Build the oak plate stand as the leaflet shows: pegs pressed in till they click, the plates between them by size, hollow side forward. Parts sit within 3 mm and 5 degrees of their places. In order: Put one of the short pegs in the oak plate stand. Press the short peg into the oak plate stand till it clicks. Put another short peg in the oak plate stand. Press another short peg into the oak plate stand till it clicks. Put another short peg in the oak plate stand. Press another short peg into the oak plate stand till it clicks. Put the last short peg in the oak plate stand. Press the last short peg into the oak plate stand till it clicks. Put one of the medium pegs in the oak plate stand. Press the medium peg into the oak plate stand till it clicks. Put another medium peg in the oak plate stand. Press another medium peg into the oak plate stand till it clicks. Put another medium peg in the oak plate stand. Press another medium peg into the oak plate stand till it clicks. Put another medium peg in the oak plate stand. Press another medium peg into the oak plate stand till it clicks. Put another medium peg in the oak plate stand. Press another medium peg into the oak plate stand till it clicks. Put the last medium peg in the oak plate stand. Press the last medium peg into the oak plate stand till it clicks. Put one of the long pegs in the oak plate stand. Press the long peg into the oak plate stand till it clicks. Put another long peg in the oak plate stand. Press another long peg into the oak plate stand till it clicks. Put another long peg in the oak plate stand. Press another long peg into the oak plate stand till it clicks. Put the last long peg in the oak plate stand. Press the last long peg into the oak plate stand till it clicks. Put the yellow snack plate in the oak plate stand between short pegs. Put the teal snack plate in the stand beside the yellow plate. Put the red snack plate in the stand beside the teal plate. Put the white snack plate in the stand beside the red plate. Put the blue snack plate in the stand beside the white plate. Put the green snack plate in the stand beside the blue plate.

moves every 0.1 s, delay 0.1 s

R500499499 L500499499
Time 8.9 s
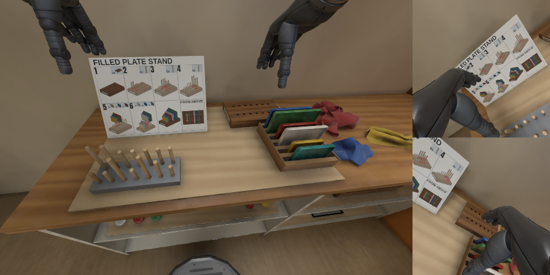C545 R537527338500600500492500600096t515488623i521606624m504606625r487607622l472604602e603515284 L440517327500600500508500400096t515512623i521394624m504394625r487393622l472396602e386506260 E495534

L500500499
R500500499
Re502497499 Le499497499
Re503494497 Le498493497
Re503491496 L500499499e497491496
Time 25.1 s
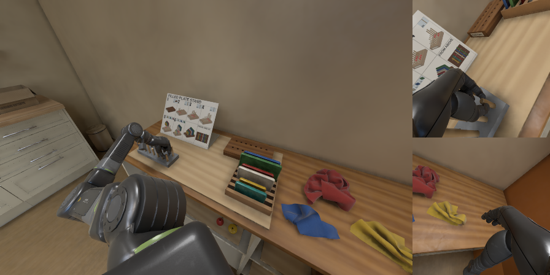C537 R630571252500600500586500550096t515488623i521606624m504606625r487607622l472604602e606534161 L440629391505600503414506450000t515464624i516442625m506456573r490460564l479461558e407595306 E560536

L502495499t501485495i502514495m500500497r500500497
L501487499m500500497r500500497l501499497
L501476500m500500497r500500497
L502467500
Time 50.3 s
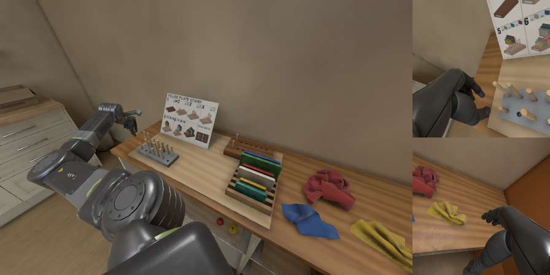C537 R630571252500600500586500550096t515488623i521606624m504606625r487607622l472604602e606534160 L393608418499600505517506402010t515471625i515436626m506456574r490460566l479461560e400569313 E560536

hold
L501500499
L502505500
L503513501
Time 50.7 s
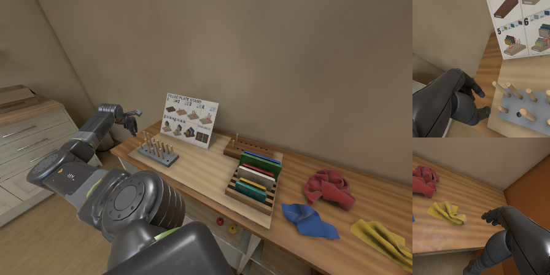C537 R630571252500600500586500550096t515488623i521606624m504606625r487607622l472604602e606534160 L393608417499600506517506402010t515471625i515436626m506456574r490460566l479461560e400570313 E560536

L503525501e504514501
L502534500
L501536499
L501532499
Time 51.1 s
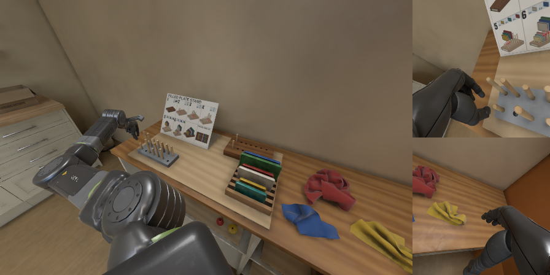C537 R630571252500600500586500550096t515488623i521606624m504606625r487607622l472604602e606534160 L394619418499600506517506402010t515471625i515436626m506456574r490460566l479461560e402575313 E560536

L501523499
L502515500t500496500i500504500
L502508500t500494500i500506500
Lt500494500i500507500
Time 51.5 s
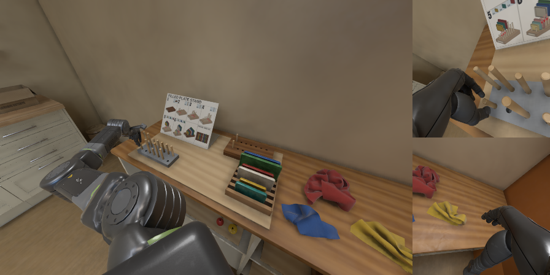C537 R630571252500600500586500550096t515488623i521606624m504606625r487607622l472604602e606534160 L394628418499600506517506402008t515469625i515438626m506456574r490460566l479461560e403578313 E560536

Lt500494500i501507500
L501499499t500494500
Lt500495498i501507498
Lt501490496i502512495m500500497r500500497l500500498
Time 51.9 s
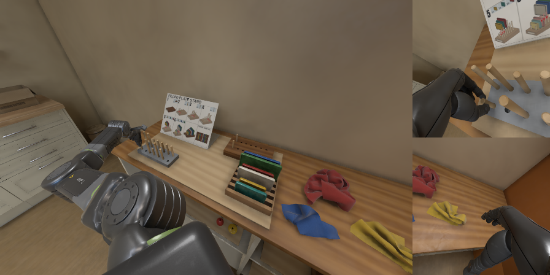C537 R630571252500600500586500550096t515488623i521606624m504606625r487607622l472604602e606534160 L394628418499600506517506402001t515465625i516442627m506456574r490460566l479461560e403578313 E560536

Lt502485494i503516493l501500497
Lm500500497r500500497
Li502514495m500500497r500500497l501499497
L503498500m500500497r500500497
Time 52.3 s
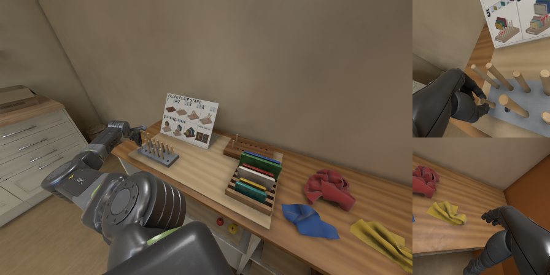C537 R630571252500600500586500550096t515488623i521606624m504606625r487607622l472604602e606534160 L394629418499600506517506402000t515465624i517444626m506456571r490460563l479461557e403578313 E560536

Lm500500497r500500497l500500498
Lt502486495m500500497r500500497l500500498
L501499500
Lm500500497r500499497l500499498
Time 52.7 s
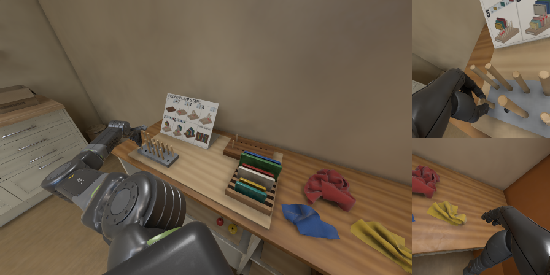C537 R630571252500600500586500550096t515488623i521606624m504606625r487607622l472604602e606534160 L394629418499600506517506402000t515465624i516443626m507456567r490460559l479460554e403578313 E560536

hold
L502494500m500500497l500499498
L502486500m500499498r499499499
L502475500
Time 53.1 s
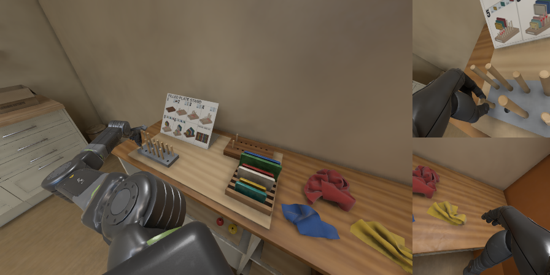C537 R630571252500600500586500550096t515488623i521606624m504606625r487607622l472604602e606534160 L394627418499600506517506402000t515465624i516443626m507456564r490459557l478459551e402577313 E560536

L501465499
L503454499m500500499r500498499l500499500
L505446499
L516446499500501500500e497482504
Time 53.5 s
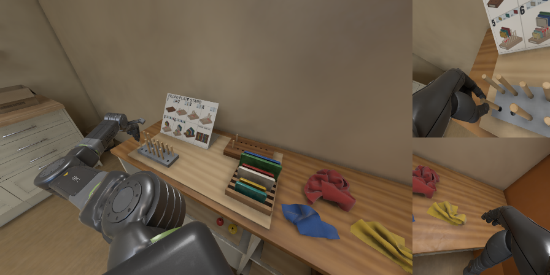C537 R630571252500600500586500550096t515488623i521606624m504606625r487607622l472604602e606534160 L394614418499600506517506402000t515465624i516443626m507455563r490457556l478458551e401571313 E560536

L531455499500504500500e499488504
L547470498499507500500e501494504
L557484498499508500500
L561493497500508500500
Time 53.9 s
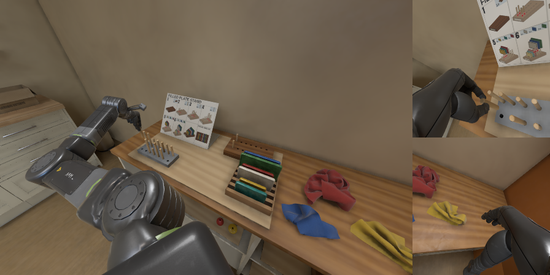C537 R630571252500600500586500550096t515488623i521606624m504606625r487607622l472604602e606534161 L409599417499600506510506401000t515465624i516443626m507455562r490457556l478458551e401568314 E560536

L562496497500508500500
L561496496500508500500
L563496496500508500500e507499514
L562496496500508500500e509499517
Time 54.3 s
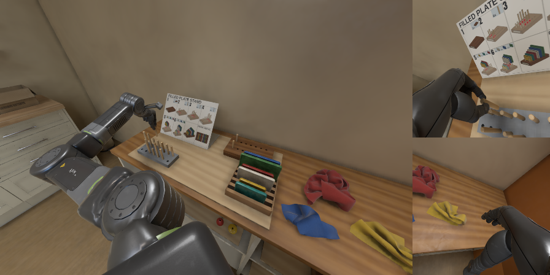C537 R630572252500600500586500550096t515488623i521606624m504606625r487607622l472604602e606534160 L430598416500600506501506400000t515464624i516443626m507455562r490457556l478458551e402566318 E560536

L562496497500508500500e511498520
L562496497499509500500
L562496497499509500500
L562495497500508499500
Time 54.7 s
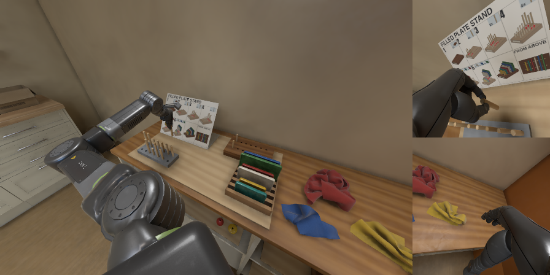C537 R630571252500600500586500550096t515488623i521606624m504606625r487607622l472604602e606534160 L453596415500600506490506401000t515464624i516443626m507455562r490457556l478458551e406564326 E560536

L562496497500508499500
L561496497500508500500e521492527
L562496496500509500500e524493528
L562496496500508500500e526491528
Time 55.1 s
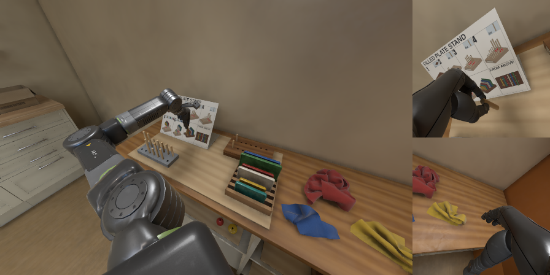C537 R630571252500600500586500550096t515488623i521606624m504606625r487607622l472604602e606534160 L476595414501600506479506402000t515464624i516443626m507455562r490457556l478458551e414561336 E560536

L561496496500508499500e529489528
L560496497500508500500
L560496497500508500500
L561496496501508500500
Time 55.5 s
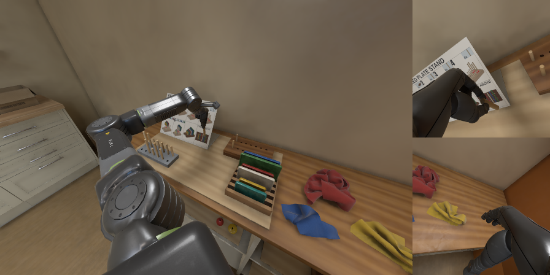C537 R630571252500600500586500550096t515488623i521606624m504606625r487607622l472604602e606534160 L499594413502600505469505405000t515464624i516443626m507455562r490457556l478458551e426556347 E560536

L561496496501508499500
L560497496500510499500
L561501496500512500500
L556510496500511500500
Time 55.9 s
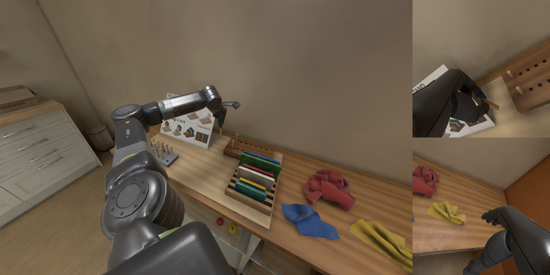C537 R630571252500600500586500550096t515488623i521606624m504606625r487607622l472604602e606534160 L522593411503600505458506410000t515464624i516443626m507455562r490457556l478458551e440552355 E560536

L552523496501507500500
L541536497e534498512
L528547497e528501508
L515545498
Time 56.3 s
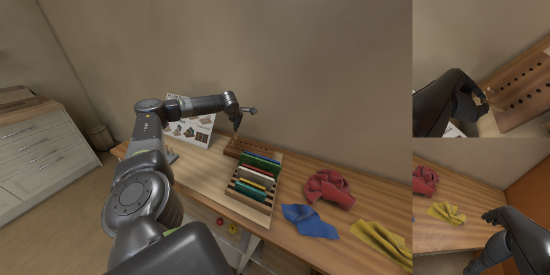C537 R630571252500600500586500550096t515488623i521606624m504606625r487607622l472604602e605534160 L541604411502600505450506413000t515464624i516443626m507455562r490457556l478458551e454551359 E560536

L505537498
L501523498
hold
L499501499
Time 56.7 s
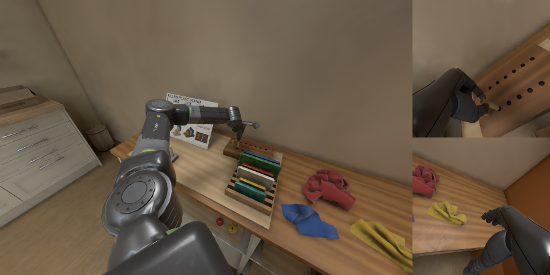C537 R630571252500600500586500550096t515488623i521606624m504606625r487607622l472604602e605534160 L543617410503600505450506413000t515464624i516443626m507455562r490457556l478458551e457553360 E560536

hold
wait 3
L499498498
hold
L499498498
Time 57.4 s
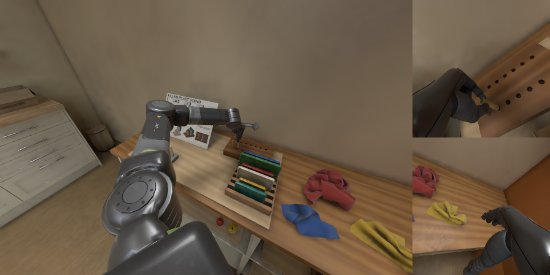C537 R630571252500600500586500550096t515488623i521606624m504606625r487607622l472604602e605534160 L543617410503600505450506413000t515464624i516443626m507455562r490457556l478458551e457553360 E560536

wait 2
L500499499
L500500499
L500502499
L499504499
L499505499
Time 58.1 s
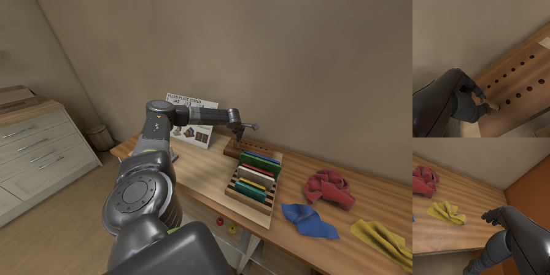C537 R630571252500600500586500550096t515488623i521606624m504606625r487607622l472604602e605534160 L543618410503600505450506413000t515464624i516443626m507455562r490457556l478458551e457553360 E560536

L500505499
L500503499500500499500
hold
hold
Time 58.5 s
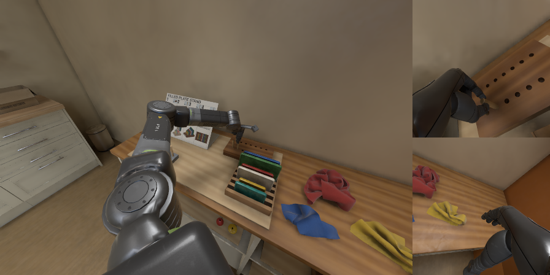C537 R630571252500600500586500550096t515488623i521606624m504606625r487607622l472604602e605534160 L543620410504600505450506413000t515464624i516443626m507455562r490457556l478458551e457553360 E560536

hold
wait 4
L500501499
L500502499t502490497i502511496
L500502498t501497499i501504499
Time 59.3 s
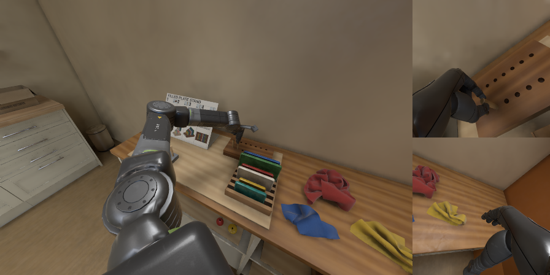C537 R630571252500600500586500550096t515488623i521606624m504606625r487607622l472604602e605534160 L543621410504600505450507413000t515464624i516443626m507455562r490457556l478458551e457554360 E560536

Lt500501500i500499500
Lt500501500
Lt500501500i500498500
Lt500502500i500498500
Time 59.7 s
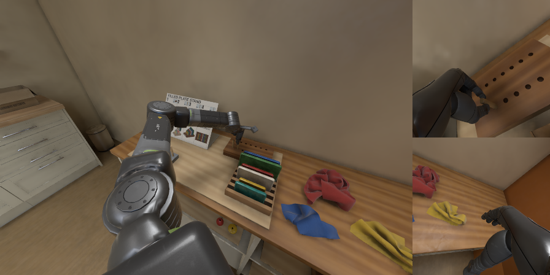C537 R630571252500600500586500550096t515488623i521606624m504606625r487607622l472604602e605534160 L543621410504600505451506413003t515467624i516442626m507455562r490457556l478458551e457554360 E560536

Lt500506500i499493500m500500502r500501501l500501501
Lr500501502l500500503
Lt500502500i499496499m500501507r500502506l500501504
Lm500501504r500501504l501502506
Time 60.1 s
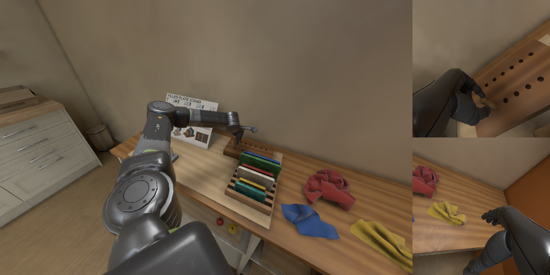C537 R630571252500600500586500550096t515488623i521606624m504606625r487607622l472604602e605534160 L543621410504600505450506413012t515472624i515435626m507455564r490458557l478458553e457554360 E560536

L500496499m500501507r500501507
L500487499i500501500m499500505r500501505l500500502
L500479499m499500505r500501503l500500502
L500478500499500501500r500500502
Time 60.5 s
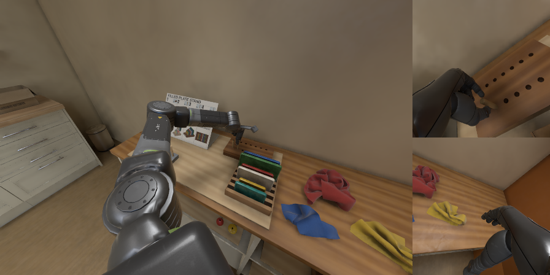C537 R630571252500600500586500550096t515488623i521606624m504606625r487607622l472604602e605534160 L543619410504600505450506413010t515471624i515435625m506457572r490460565l478460558e456553360 E560536

L501485502497500502500r500500501
L505491506496500503500m500500501l501501501
L507497509496500503500
L507501508
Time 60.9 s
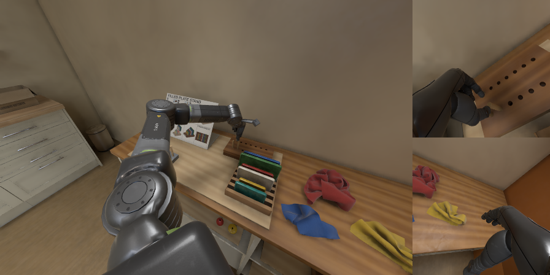C537 R630571252500600500586500550096t515488623i521606624m504606625r487607622l472604602e606534160 L544614412501600501450502413010t515471624i515436625m506457574r490460566l479461560e460552361 E560536

L503505504
L500508500
L498511499
L497513498
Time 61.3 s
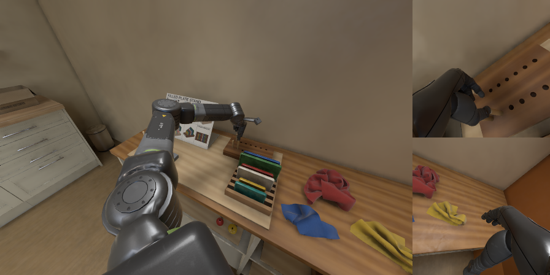C537 R630571252500600500586500550096t515488623i521606624m504606625r487607622l472604602e605534160 L545616414500600500450500413010t515471624i515436625m506457574r490460566l479461560e462553361 E560536

L496516498
L496515498
L496514499t499502501
L496512499
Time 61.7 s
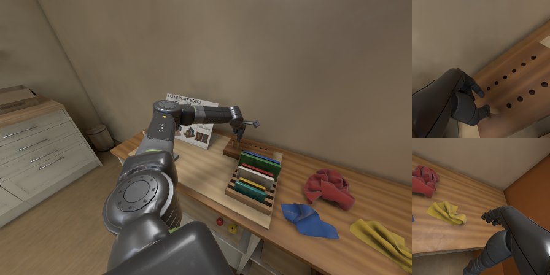C537 R630571252500600500586500550096t515488623i521606624m504606625r487607622l472604602e606534161 L545619414501600500450501413007t516468623i515436625m506457574r490460566l479461560e462554362 E560536

Lt499505501
Lt498507502
Lt498508502
Lt498508502
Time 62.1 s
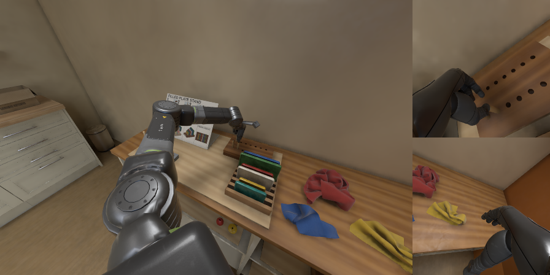C537 R630571252500600500586500550096t515488623i521606624m504606625r487607622l472604602e606534161 L545619414501600500450501413006t516467623i515436625m506457574r490460566l479461560e462554362 E560536

L496506501t498509502
L494497501
L483489500500502501500t498510503
L468482498501505500500t498507502
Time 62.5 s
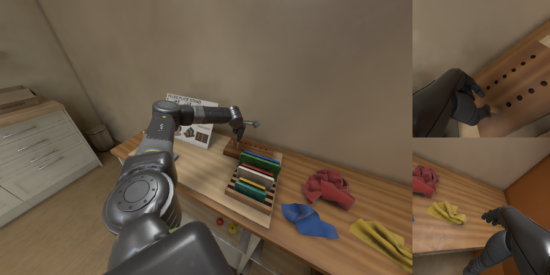C537 R630572252500600500586500550096t515488623i521606624m504606625r487607622l472604602e605534161 L544619413500600499450499413012t515473625i515436625m506457574r490460566l479461560e459553361 E560536

L452480495501508499500t500498500
L442484493501509499500t501494499
L438488493501509499500
L438491494500510499500
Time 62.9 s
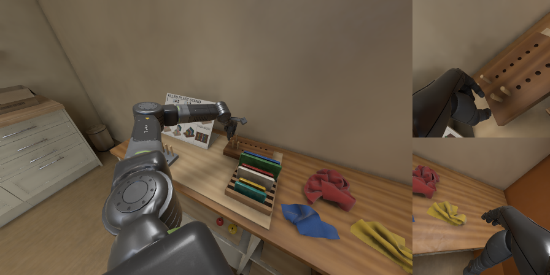C537 R630571252500600500586500550096t515488623i521606624m504606625r487607622l472604602e605534160 L526613412501600501442501419011t515473625i515436625m506457574r490460566l479461560e439554354 E560536

L440493494500510500500t500499499e452506472
Re500500500 L439492495500510500500e454509470
L438492494500510500500e458511468
L439492494500510499500e462511467
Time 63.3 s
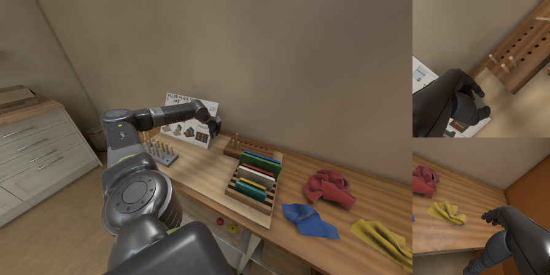C537 R630571252500600500586500550096t515488623i521606624m504606625r487607622l472604602e605534160 L502610410501600501432502427010t515471624i515436625m506457574r490460566l479461560e421556343 E560536

L439493494500510499500e467510468
L439492495501510500500e472512469
L438492496501510500500
L439492495500510500500
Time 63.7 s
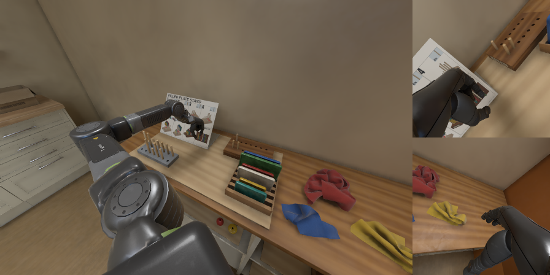C537 R630571252500600500586500550096t515488623i521606624m504606625r487607622l472604602e606534160 L479608409503600502423503436010t515471624i515436625m506457574r490460566l479461560e410561331 E560536

L439493495500509500500
L439492495500510500500
L440492495501510500500
L440492495501510500500e495510490
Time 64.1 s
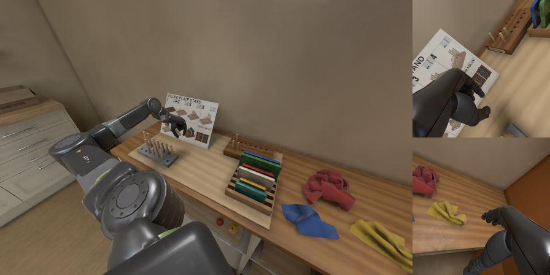C537 R630572252500600500586500550096t515488623i521606624m504606625r487607622l472604602e606534160 L455605407504600502416504447010t515471624i515436625m506457574r490460566l479461560e405564323 E560536

L440492495501510500500e497506494
L440492495500510500500e500502499
L441495495500510500500
L445500495500509500500
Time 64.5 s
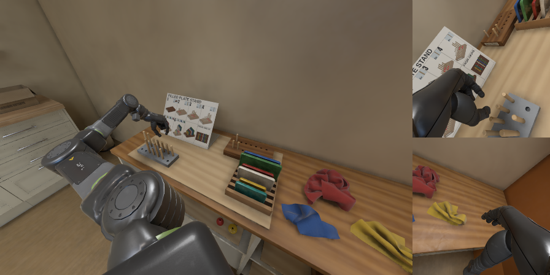C537 R630571252500600500586500550096t515488623i521606624m504606625r487607622l472604602e606534160 L432602405505600502409506458010t515471624i515436625m506457574r490460566l479461560e404566321 E560536

L457508496500507500500
L475516498500504501500
L492517500
L499510500
